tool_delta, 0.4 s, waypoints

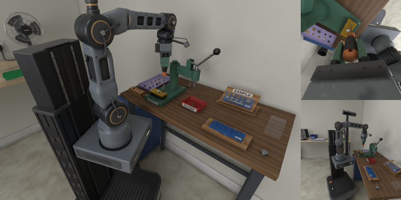R 67 270 784, 0 100 1, 1 1 -100, 33. Base. Camera 1345, -1 53 85, 100 1 0

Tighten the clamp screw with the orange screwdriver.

R498498499499499393467 B500500500
